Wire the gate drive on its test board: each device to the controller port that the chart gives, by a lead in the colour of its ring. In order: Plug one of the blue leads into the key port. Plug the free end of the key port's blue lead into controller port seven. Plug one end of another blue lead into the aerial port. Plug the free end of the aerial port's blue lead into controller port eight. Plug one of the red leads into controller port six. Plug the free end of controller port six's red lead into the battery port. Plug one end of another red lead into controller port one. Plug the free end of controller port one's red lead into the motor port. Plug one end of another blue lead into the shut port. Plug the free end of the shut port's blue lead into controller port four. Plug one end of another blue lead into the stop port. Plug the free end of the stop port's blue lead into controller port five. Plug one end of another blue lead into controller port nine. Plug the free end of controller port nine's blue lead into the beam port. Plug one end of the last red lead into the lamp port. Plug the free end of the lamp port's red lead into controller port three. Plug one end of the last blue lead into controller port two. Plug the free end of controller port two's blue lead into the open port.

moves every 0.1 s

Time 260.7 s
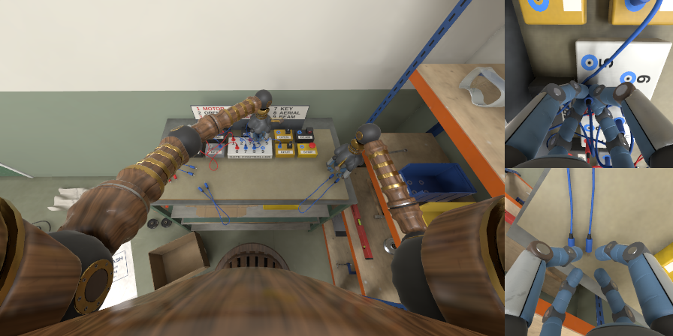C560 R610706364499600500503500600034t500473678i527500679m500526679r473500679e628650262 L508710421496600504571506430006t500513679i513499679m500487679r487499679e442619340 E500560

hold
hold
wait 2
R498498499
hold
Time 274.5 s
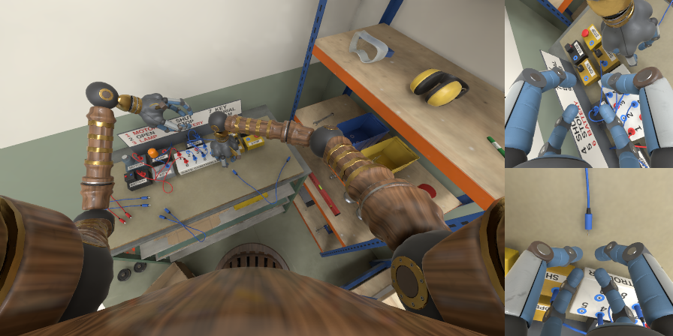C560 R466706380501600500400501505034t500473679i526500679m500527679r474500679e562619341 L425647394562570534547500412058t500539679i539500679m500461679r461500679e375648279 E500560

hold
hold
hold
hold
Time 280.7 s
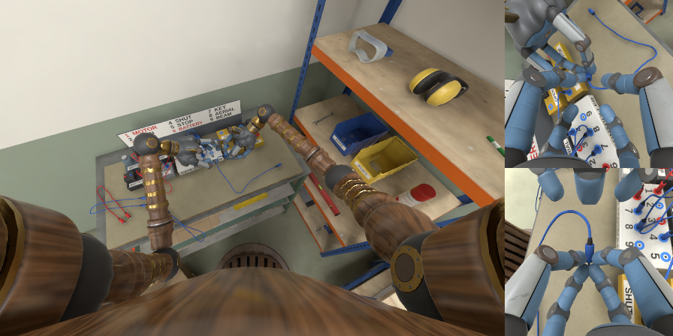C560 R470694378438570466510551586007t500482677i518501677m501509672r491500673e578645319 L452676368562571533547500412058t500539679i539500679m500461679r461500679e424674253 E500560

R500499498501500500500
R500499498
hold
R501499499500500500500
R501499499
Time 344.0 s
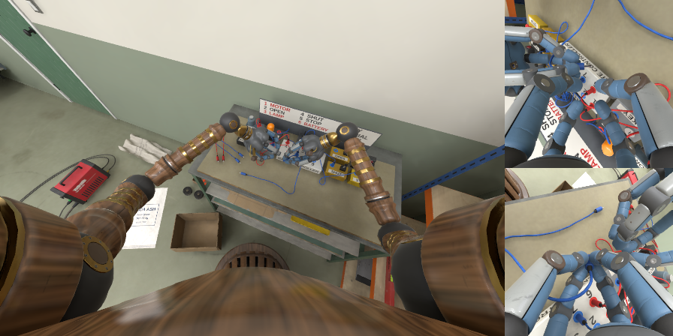C560 R544690372427569499499500600011t500486680i514500681m500516681r486500681e617656271 L526685379570571500450550429034t500527679i527500679m500473679r473500679e399646309 E500560

Rt500505497i498500497m499490496r500499498
Rt500507495i499500497m499487494r498499498
Rt500508494i495500495m500485492r502500496
Rt500504498i494500497m501493496r507501497
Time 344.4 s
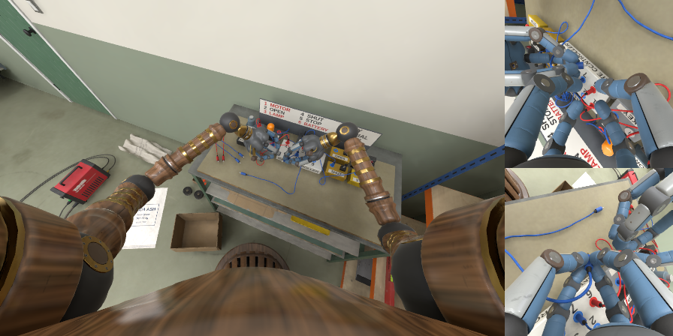C560 R544690372427569499499500600009t500486679i515500678m499514680r484499679e617656271 L526685379570571500450550429034t500527679i527500679m500473679r473500679e399646309 E500560

Rt500512494i483500491m501481489r519501491
Rt500520488i472500483m501470480r529501482
Rt500524485i468500478m500465475r533500477
hold
hold
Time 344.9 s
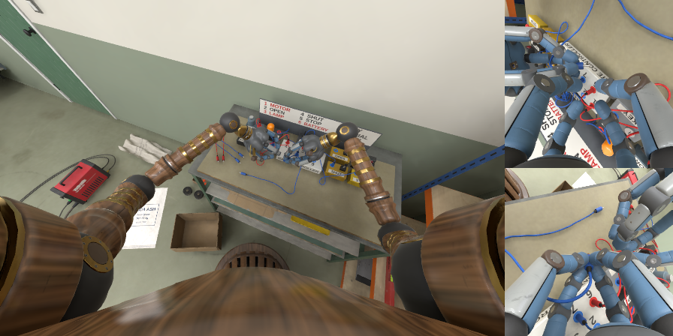C560 R544690372427569499499500600007t500487679i513500679m500514680r487500679e617656271 L526685379570571500450550429034t500527679i527500679m500473679r473500679e399646309 E500560

hold
hold
R504493500498503498500 L493502497503503502500e495495504
R511486503494507494500 L484507495506507506500e490491505
R526485507487515486500 L475511493511514512500e486483511
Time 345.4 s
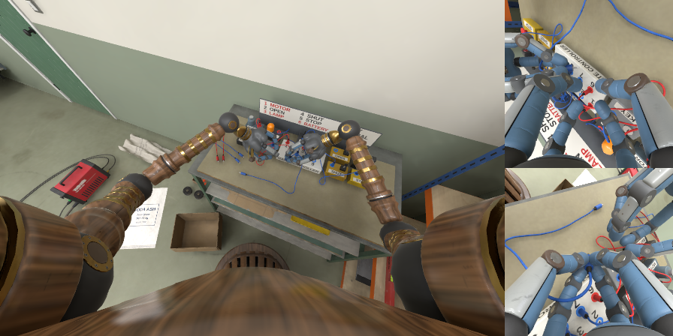C560 R546688372430572500505504600007t500487679i513500679m500514680r487500679e619654272 L523687378567574500445551434034t500527679i527500679m500473679r473500679e397644310 E500560

R538488511481524479500 L469515490515521518500e485475518
R543492513481531475500 L467516491517526522500e487468526
R541495512483534474500 L469516491516529523500e493464530
R541497512486537473500 L469516491514532524500e499462533
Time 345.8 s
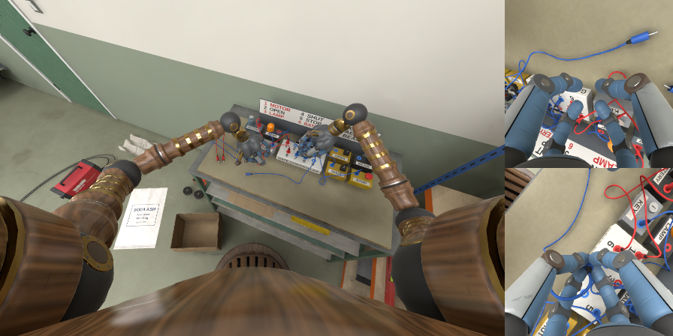C560 R563685377455589501544521588007t500487679i513500679m500514680r487500679e628644281 L510694375546589500417544466034t500527679i527500679m500473679r473500679e390632319 E500560

R542501512489538472500 L468516490511533525500e505461534
R538515511493537474500 L467517490507533524500
R532530510497533478500 L467517491505530522500
R519532505499520486500 L473514492502522516500
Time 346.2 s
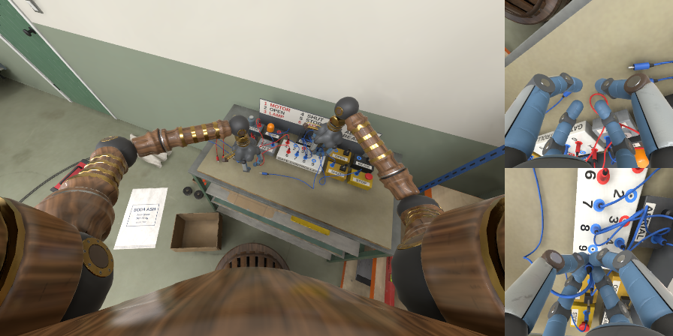C560 R583692383496600502591503542007t500487679i513500679m500514680r487500679e628640288 L493703371509600500403509522034t500527679i527500679m500473679r473500679e392618330 E500560

R507525501500507494500 L481509493500513510500
R501513498501501498500e498502501 L489504496500506505500
R499504497 L496501497
R499500498
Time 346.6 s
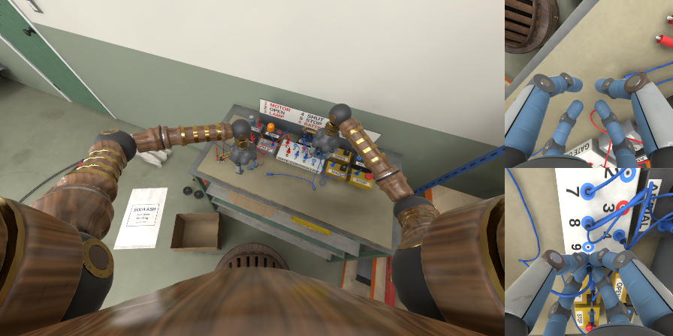C560 R586699384502600502593498536007t500487679i513500679m500514680r487500679e627641288 L488706369500600500406500534034t500527679i527500679m500473679r473500679e392615332 E500560

hold
hold
hold
hold
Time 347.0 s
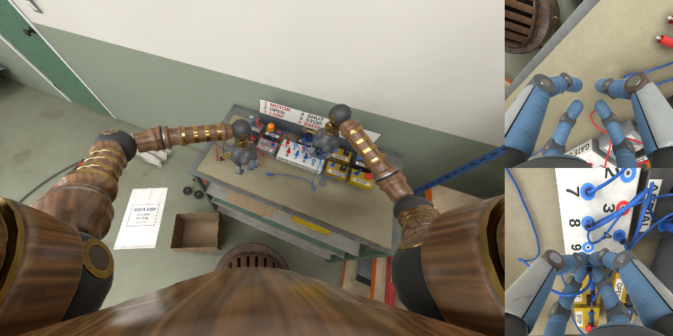C560 R586699384502600502593498536007t500487679i513500679m500514680r487500679e627642288 L488706369500600500406500534034t500527679i527500679m500473679r473500679e393615332 E500560

R499506499 L499499499
R499513499
R499514499
R499511499
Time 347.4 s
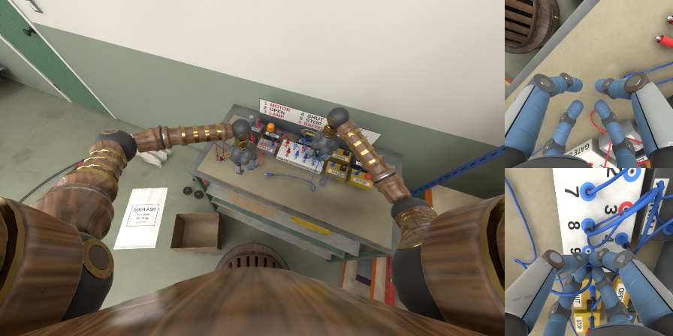C560 R586703384502600502593498536007t500487679i513500679m500514680r487500679e625643287 L488706369500600500406500534034t500527679i527500679m500473679r473500679e393615332 E500560

R499508499
R499506499
R499505499
R498505499
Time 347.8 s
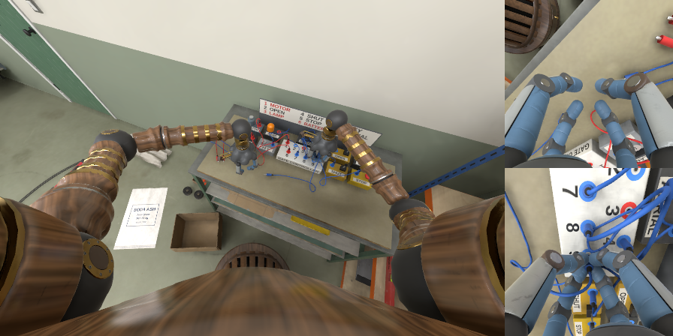C560 R586707384502600502593498536007t500487679i513500679m500514680r487500679e625644286 L488706369500600500406500534034t500527679i527500679m500473679r473500679e393615332 E500560

R498503499
hold
hold
hold
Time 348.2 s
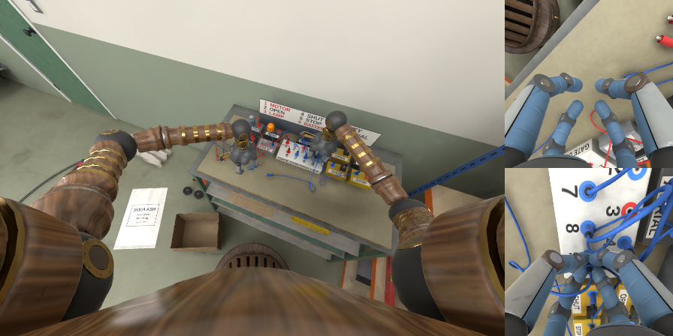C560 R586707384502600502593498536007t500487679i513500679m500514680r487500679e624644286 L488706369500600500406500534034t500527679i527500679m500473679r473500679e393615332 E500560

Rt500526482i464500473m500461470r537500472
R499502499t500532477i457500464m500454461r544500463
R499505499t500532476i456500463m500453460r545500462e500498503
R498509499i456500462m500453459
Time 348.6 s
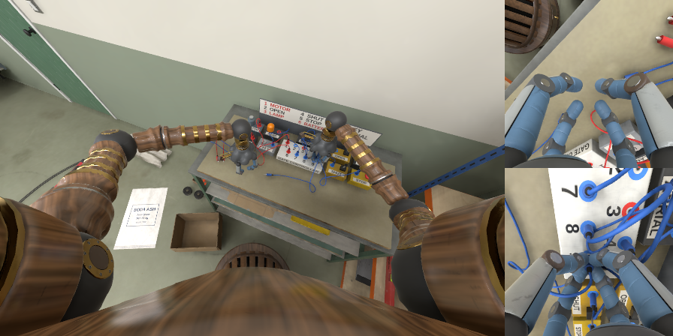C560 R586708384502600502593497536007t500487679i513500678m500513680r487500679e625644287 L488706370500600500406500534034t500527679i527500679m500473679r473500679e393615333 E500560

R498511499
R498513499
R499512499
R499515499
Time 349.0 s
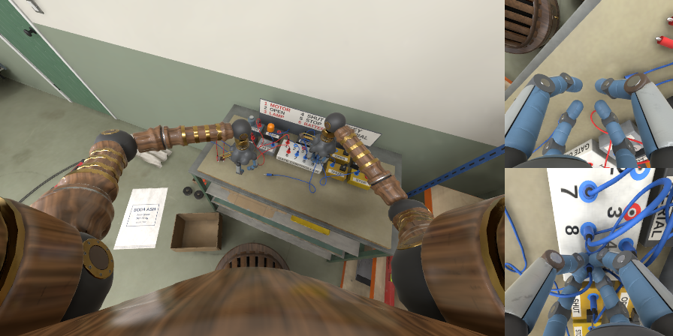C560 R586710385502600503593497537006t500488678i513500678m500513679r487500678e625645287 L488706370500600500406500534034t500527679i527500679m500473679r473500679e393615333 E500560

R499515499
R499515499
hold
hold
R499508499
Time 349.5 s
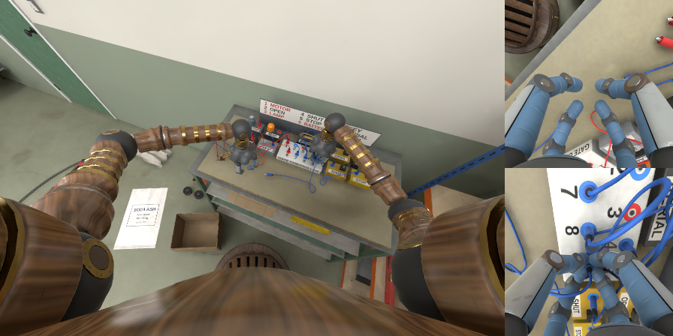C560 R586710386502600503593497537006t500487678i513500678m500513679r487500678e625645288 L488706370500600500406500534034t500527679i527500679m500473679r473500679e394615334 E500560

R499501499
R499499499
R499498499
hold
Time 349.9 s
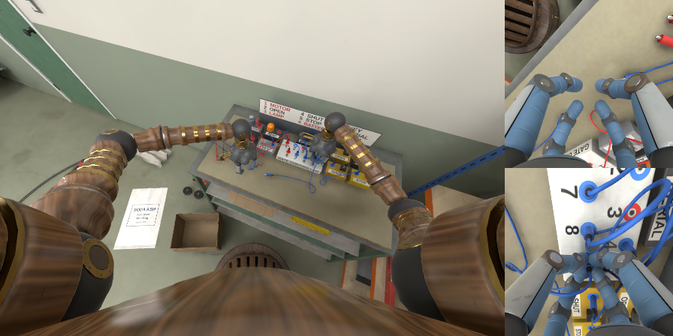C560 R585709384502600502593498537006t500487679i513500678m500513679r487500679e624645286 L488706369500600500406500534034t500527679i527500679m500473679r473500679e393615332 E500560

hold
hold
R499498499
Ri457500463m500454460r544500462 L501500499
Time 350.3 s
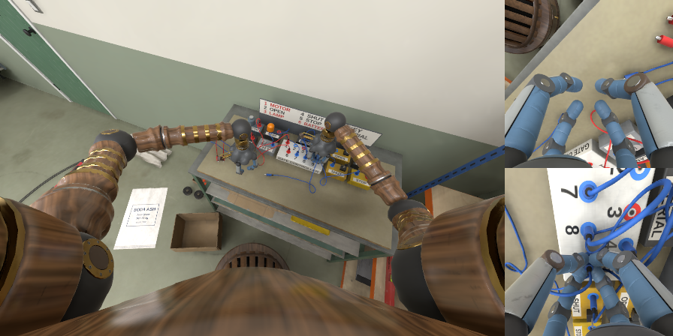C560 R585709384502600502593498537006t500487679i513500678m500513679r487500679e624645286 L488706369500600500406500534034t500527679i527500679m500473679r473500679e393615332 E500560

R499499499t500519485i471500476m500468474r530500476 L508500498500502500500
Rt500494496i500500494m500499493r500500494 L518500497500506500500
R499500499t500478500i523500500m500523499r477500500 L536500495500514500500e533495517
Rt500474502i527500502m500527501r473501502 L553499493500522500500e548493523
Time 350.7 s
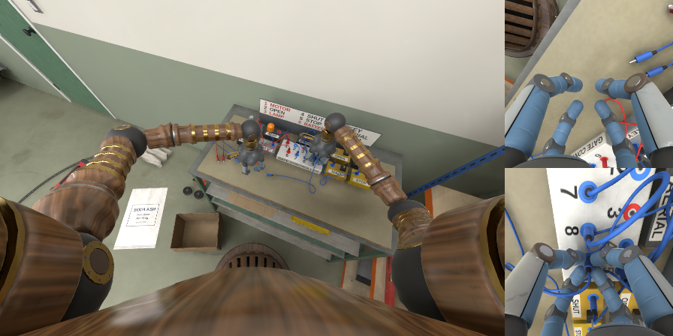C560 R586710384502600502593498537029t500474677i522500676m500522676r477500676e624645286 L500706368500600500412500548034t500527679i527500679m500473679r473500679e400614336 E500560

R499497498t500478503i529500504m500528503r474501503 L561499492500525500500e556493522
R499498498t500492501i521500502m500518502r489500501 L559500492500524500500e555495517
R499494499i514500501m501511501r498500500e502495505 L543499494501517499500e541496510
R499487499t500502500i507499501e504493506 L525499496501509499500
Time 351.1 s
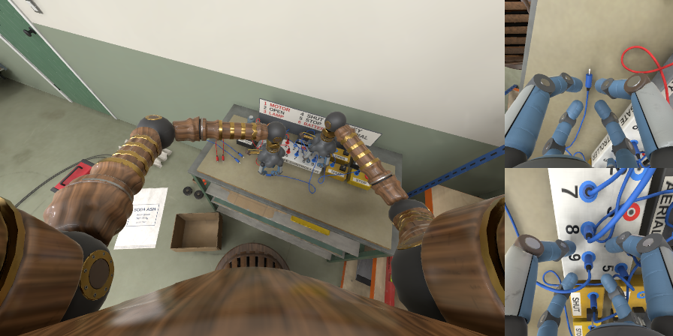C560 R585708384502600502593498536064t500460679i548501679m500544679r460500678e623645286 L522706366499600500431499572034t500527679i527500679m500473679r473500679e421611344 E500560

R498469498500498501500i502499501e507490508 L509499498
R497453498500494503500i493500500m500501500e512486508 L501499499500501499500
R499451498501482511500i491500500m500499501e517483502 L498499499
R501458497502470520500i491500500m501497501e519485495
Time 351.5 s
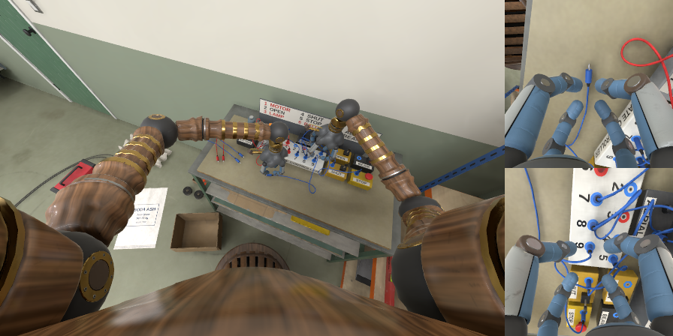C560 R585690383490599502584507554064t500461679i542500679m500545679r461500678e630640287 L524706366500600500432500574034t500527679i527500679m500473679r473500679e425611344 E500560

R499470489505464524500i495500500m501496501e516494484
R494480481509464525500m500495500e509504476
R489486476513465525500e502511471
R487488474515466525500m500497499
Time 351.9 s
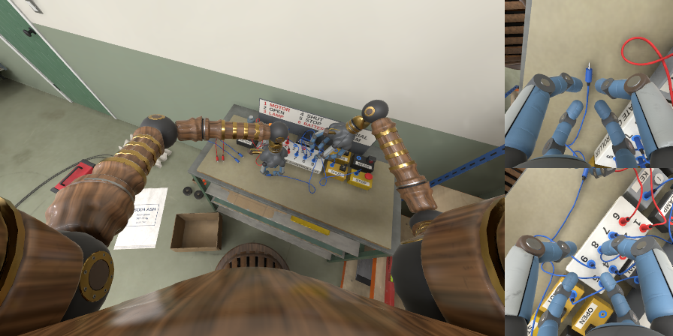C560 R580682376454589502539518590059t500461679i539500679m500540680r461500678e633640276 L523706366500600500432500573034t500527679i527500679m500473679r473500679e424611344 E500560

R486489473517469524500
R487490473517473522500
R489492478514481516500
R491494484509489510500
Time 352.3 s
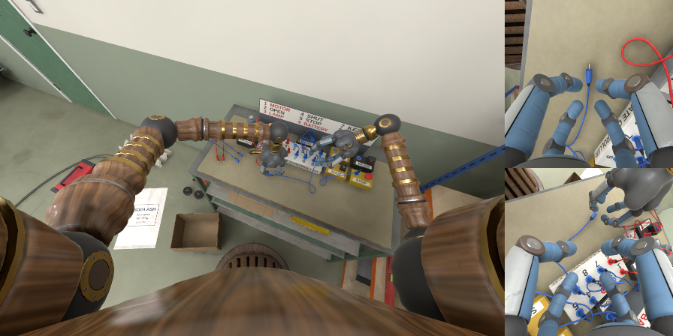C560 R575677366431573501503502600058t500461679i539500679m500539679r461500678e629648264 L523706366500600500432500573034t500527679i527500679m500473679r473500679e424611344 E500560

R494497490504495505500
R498499496501498502500
R499499499
hold
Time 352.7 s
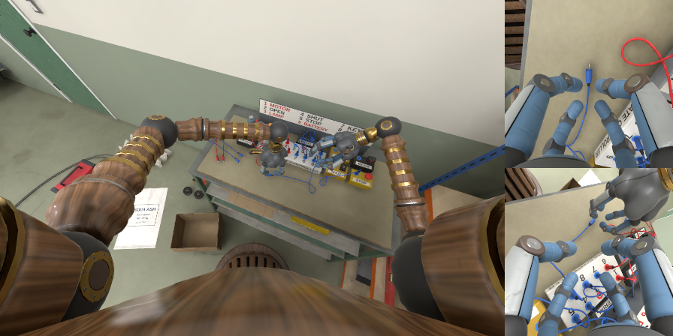C560 R574677365429570500500500600058t500461679i539500679m500539679r461500678e628650262 L523706366500600500432500573034t500527679i527500679m500473679r473500679e424611344 E500560

hold
L496502499
L491507499
L484516500500502500500
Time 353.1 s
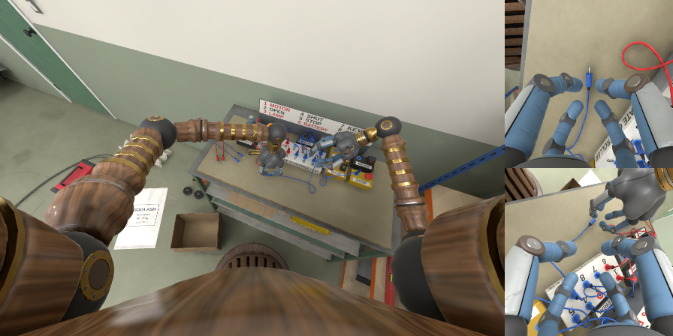C560 R574677365429570500500500600058t500461679i539500679m500539679r461500678e628650262 L521708366500600500433500574034t500527679i527500679m500473679r473500679e423612344 E500560

L481523500500503500500
L484527500501503500500
L490527500
L495519499
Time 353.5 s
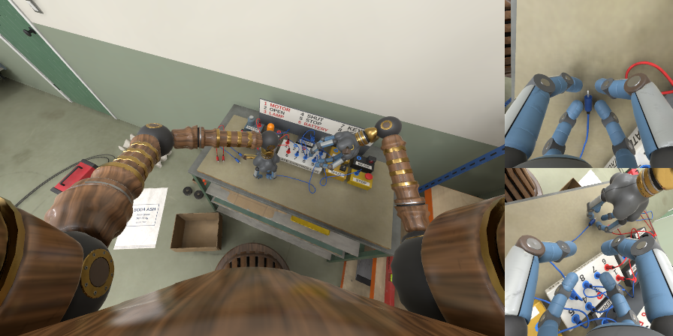C560 R574677365429570500500500600058t500461679i539500679m500539679r461500678e628650262 L516720366499600500435500576034t500527679i527500679m500473679r473500679e420617341 E500560

L499510498
hold
L499500499
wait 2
Lt500494500i494500500m500505500r505500500
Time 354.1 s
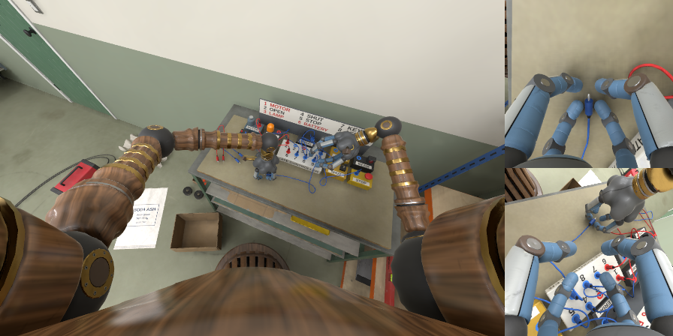C560 R574677365429570500500500600058t500461679i539500679m500539679r461500678e628650263 L516721366499600500435499576034t500527679i527500679m500473679r474500679e420618340 E500560

Lt500489500i489500500m500511500r511500500
Lt500497498i496500498m500504498r504500498
Lt500494496i490500495m500510495r511500495
Lt500492495i487500492m499514492r514499492
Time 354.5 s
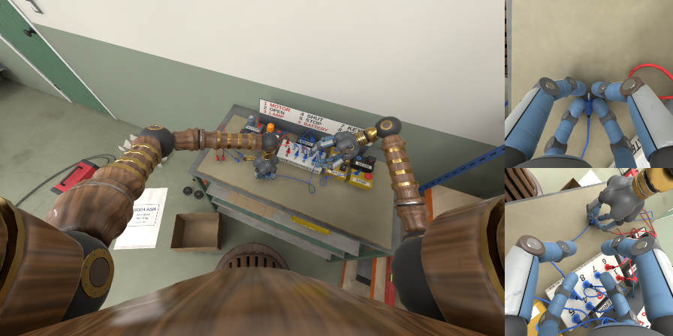C560 R574677365429570500500500600058t500461679i539500679m500539679r461500678e628650263 L516722366499600500435499576020t500519677i518500677m501480677r480501677e420618340 E500560

L499498499
L499498499i493500497
hold
hold
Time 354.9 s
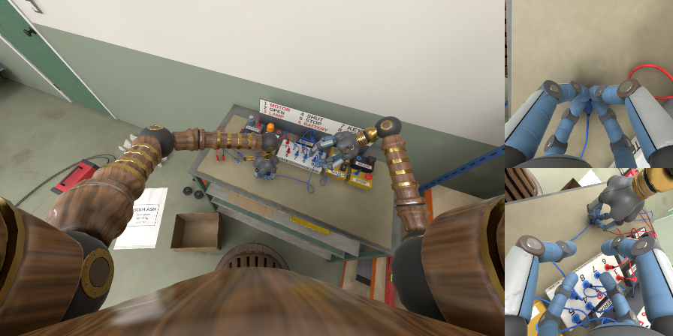C560 R574677365429570500500500600058t500461679i539500679m500539679r461500678e628650262 L516722366499600500435499576008t500512674i510500673m504485676r484504676e420618340 E500560

hold
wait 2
L499495499
L499488499500500499500e498493504
L500471499500500494500e484489503
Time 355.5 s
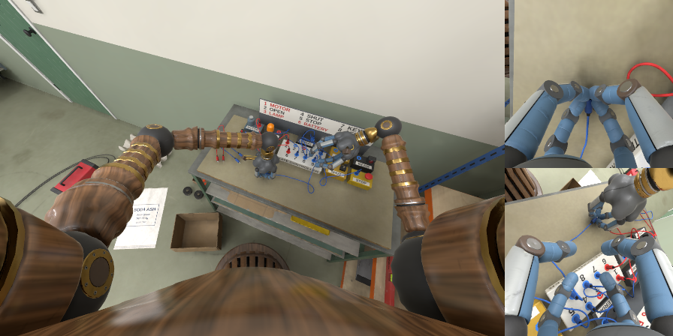C560 R574677365429570500500500600058t500461679i539500679m500539679r461500678e628650262 L516719366500600501435500576008t500512674i509501673m504485676r484504676e419617341 E500560

L502455498499499488500e470489499
L511448498499498480500
L525452498499497473500
L540467497499497468500
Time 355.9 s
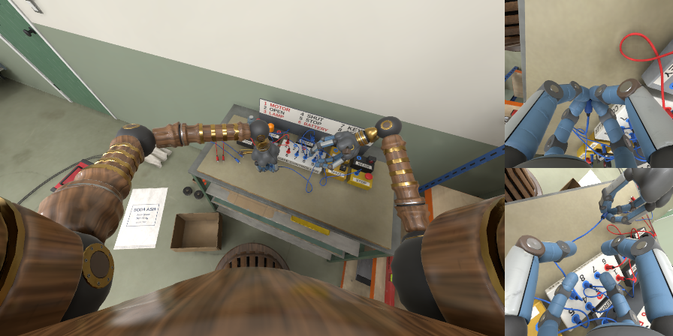C560 R574677365429570500500500600058t500461679i539500679m500539679r461500678e628650262 L523699366527596500435518574008t500512674i509501673m504485676r485504676e404616337 E500560

L551482497499497467500
L555493496498497470500e505541473
L552499497499497475500i497499498e514535478
L538501497500498483500
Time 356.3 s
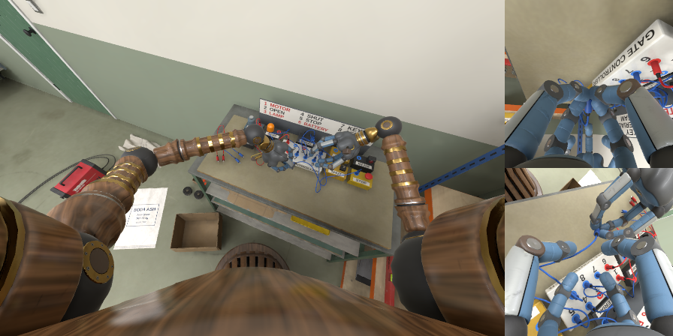C560 R574677365429570500500500600058t500461679i539500679m500539679r461500678e628650263 L547694365564577500446545571008t500512674i509501673m503485676r485504676e405632326 E500560

L523501497500499490500
L509500498
L502499499t500499500i498500499m496508496
L499499499
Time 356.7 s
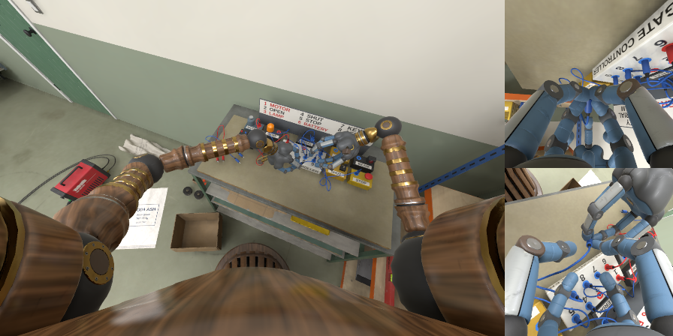C560 R574677365429570500500500600058t500461679i539500679m500539679r461500678e628650263 L553694365570571500449549571008t500512674i509500673m503485676r485504676e407635324 E500560

hold
hold
Lt500499499
hold
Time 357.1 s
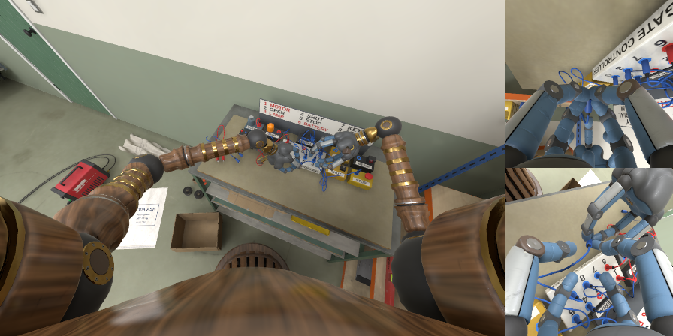C560 R574677365429570500500500600058t500461679i539500679m500539679r461500678e628650263 L553694365570571500449550571008t500512675i509500673m503485676r485504676e407636324 E500560

R500499498
Li497499499m497508496
Lt500498499i496499498m497509495r509497495
hold
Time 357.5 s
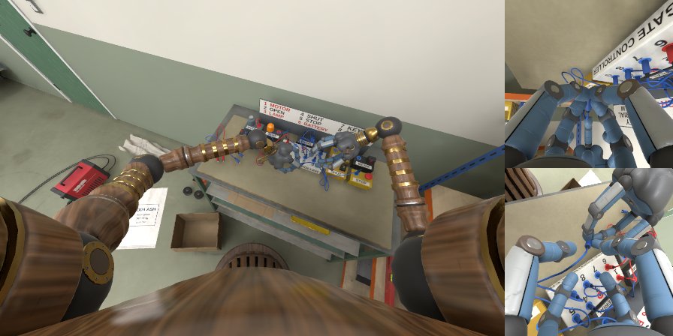C560 R574677365429570500500500600058t500461679i539500679m500539679r461500678e628650262 L553694365570571500449550571007t500512674i509501673m503485676r485503676e407636324 E500560

hold
R495504499500500501500
R491510499500500503500
R484519498501501506500e487512496
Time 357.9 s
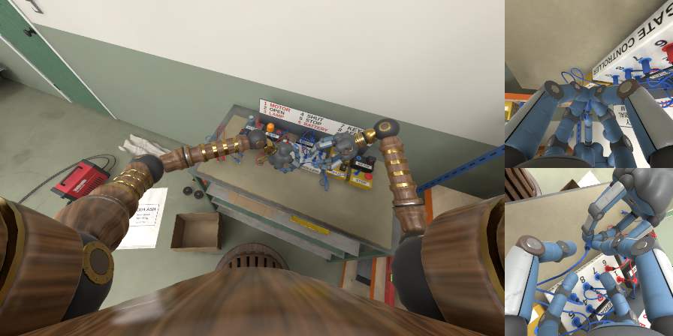C560 R573679365427569500500500600058t500461679i539500679m500539679r461500678e627651262 L553694365570571500449550571006t500511674i509501673m503485676r485503676e407636324 E500560

R478525497502501509500
R475526497501501508500
R475522499501501505500
R482514499
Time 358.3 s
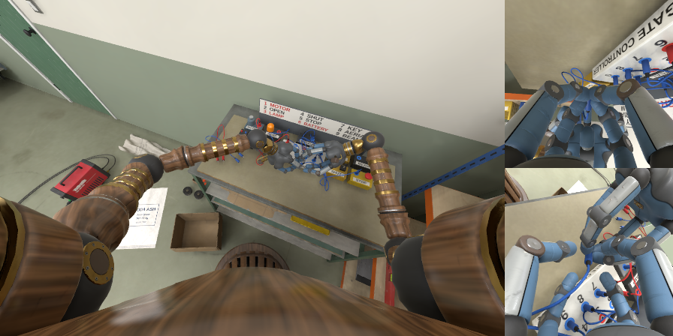C560 R563689364420560502501498600058t500461679i539500679m500539679r461500678e617658259 L553694365570571500449550571006t500511674i509501673m503485676r485503676e407636324 E500560

R490506499500500500500
hold
hold
hold
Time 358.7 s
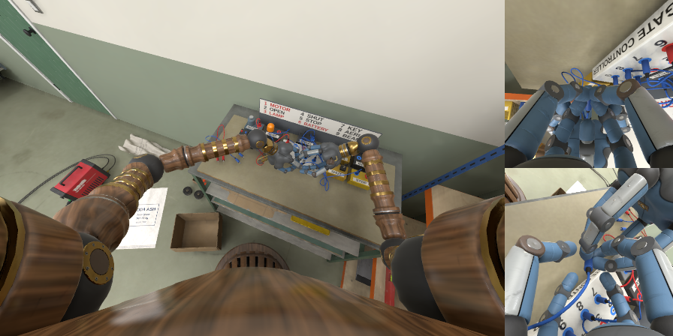C560 R560691364420560502501498600058t500461679i539500679m500539679r461500678e616659259 L553694365570571500449550571006t500511674i509501673m503485676r485503676e408636324 E500560

hold
Ri488500500r511500501
Ri489500501
Ri489500501r511500501
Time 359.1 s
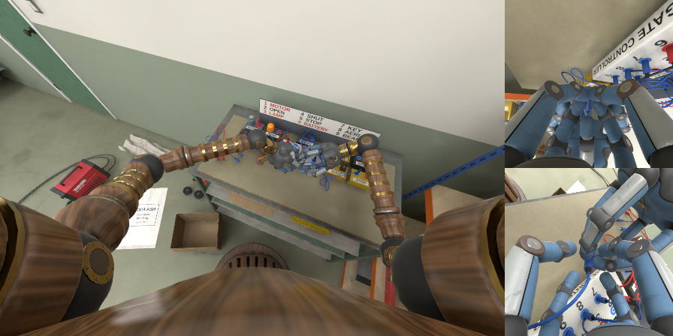C560 R560691364420560502501498600058t500461679i532500680m500539679r468500680e616659259 L553694365570571500449550571006t500511674i509501673m503485676r485503676e407636324 E500560

Ri489500500r511500500
Ri489500500r511500500
Ri489500500r511500500
Ri489500498r511500499
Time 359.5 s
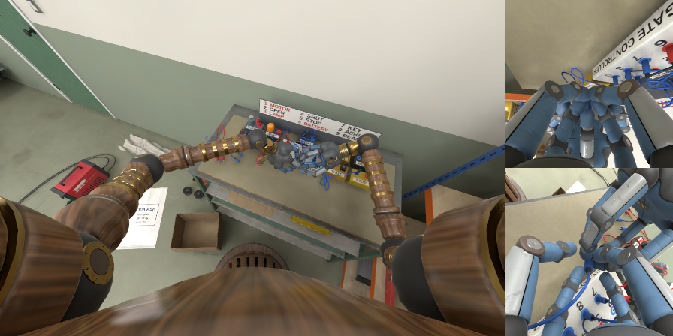C560 R560691364420560502501498600058t500462679i520500681m500539679r480500680e616659259 L553694365570571500449550571006t500511674i509501673m503485676r485503676e407636324 E500560

hold
Rr507500498
Rr509500496
Rr512500494
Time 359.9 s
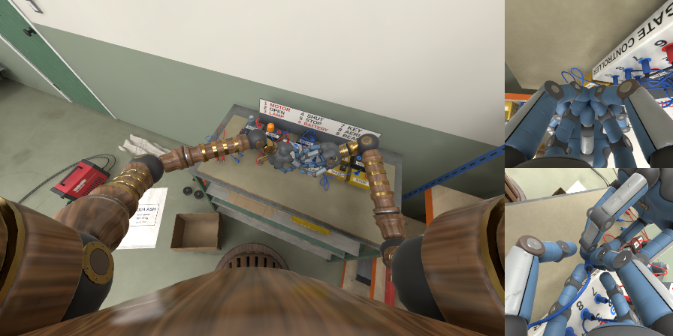C560 R560691364420560502501498600058t500462679i515500680m500539679r485500681e616659259 L553694365570571500449550571006t500511674i509501673m503485676r486503675e407636324 E500560

Ri495499498r514500493
Ri492499496r516500491 Lt500499500
Ri488499495r516500491 Lr509497496
R498499499i485499493r517500490
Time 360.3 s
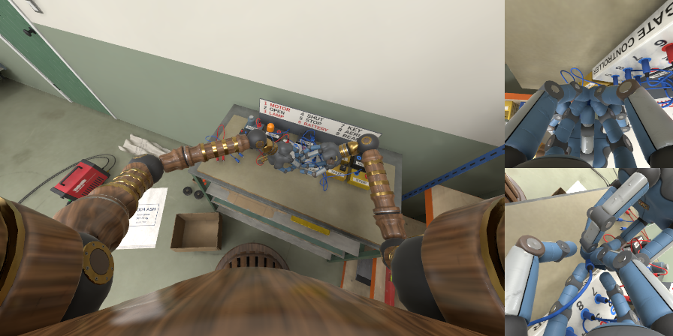C560 R560691364420560502501498600058t500462679i516500681m500539679r487500680e616659259 L553694365570571500450550571006t500511674i509501673m503486675r486503675e407636324 E500560

Ri483498491r517501489
Ri481498488
hold
hold
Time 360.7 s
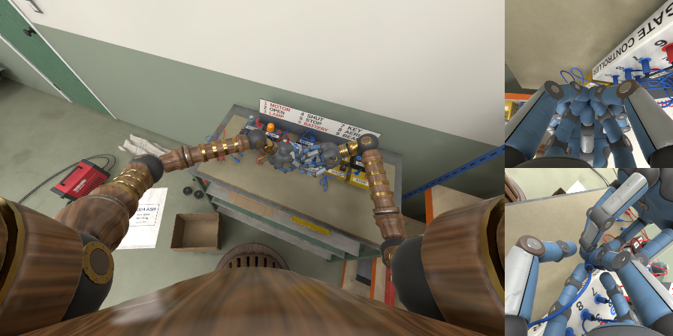C560 R560691365420560502501498600058t500462679i514500680m500539679r486500680e616659259 L553694365570571500449550571006t500511674i509501673m504486676r486503676e407636324 E500560

hold
Lt500501500i498499499m496507496r507497496
Lt500506502i506499502m496499500r499497500
Lt500513504i514499505m496491503r490497503
Lt500514504i517499505m497488503r487497503
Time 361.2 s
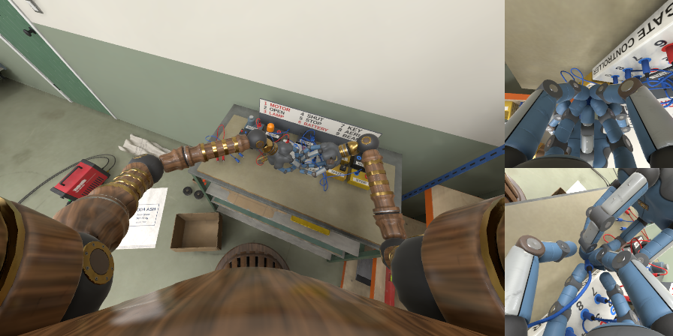C560 R560691365420560502501498600058t500462679i514500680m500539679r486500679e616659259 L553694365570571500449550571015t500517676i514500675m503483676r484502676e407636324 E500560

Lm497488503r487497503
Ri498501499r502500499 Lm497491502
Ri497503499r504499499 Lm498495501r497500501
Ri496504499r506498498 Lm500499500
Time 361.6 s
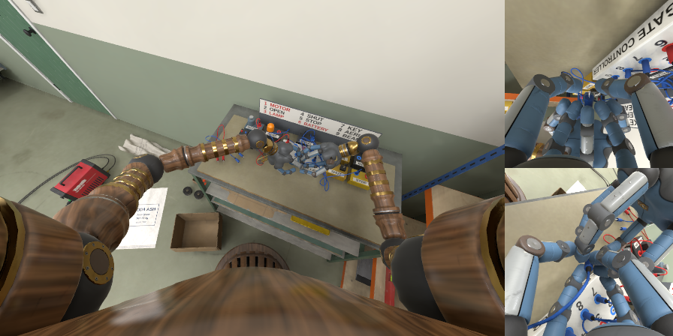C560 R560691365420560502501498600058t500462679i514500680m500539679r484501680e616659259 L553694365570571500449550571036t500527679i527500679m499471679r473499678e407636324 E500560

Ri494504498r510498496 Lm501502500
Ri492502496r512498494 L498500499
Ri489499494r514500492 L493499499
L486496499
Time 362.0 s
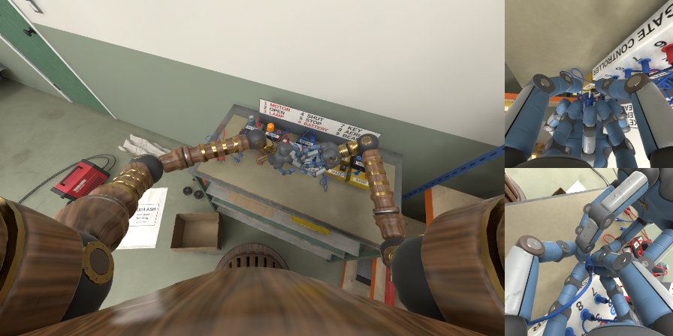C560 R560691365420560502501498600058t500462679i515504680m500539679r487497680e616659259 L552694365570571500449550571034t500527679i527500679m500473679r473500679e406636324 E500560

L482491499
Ri497495498r501503499 L482486498r501500500
Ri495492497r502506498 L483483498
Ri493490495r503508497 L484482498
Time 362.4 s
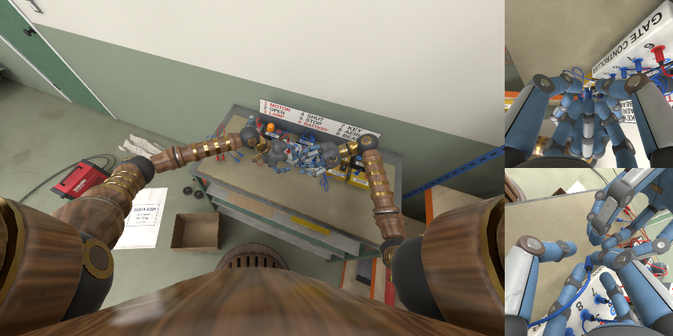C560 R560691365420560502501498600058t500462679i515499680m500539679r485500680e616659259 L545689365570571501449550571034t500527679i527500679m500473679r473500679e400634322 E500560

R499499499i491493494r507506495 L488486498
Ri490499494r509501494 L494493499
Ri491507496r511495495
hold
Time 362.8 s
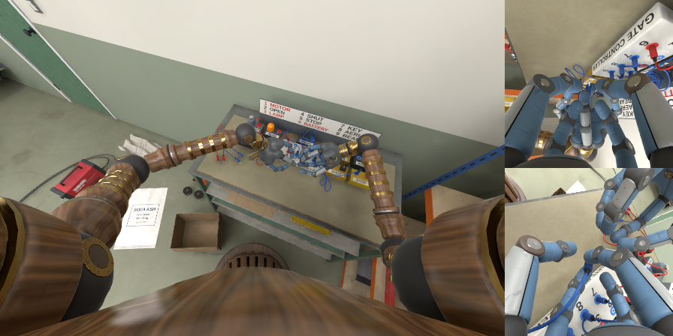C560 R560691365420560502501498600058t500462679i511492677m500539679r487507678e616659259 L542685365570571501449550571034t500527679i527500679m500473679r473500679e397633322 E500560

hold
Ri500511501r502489500
Rt500514503i499515500m500489501r504485499
Ri498516499r507484497
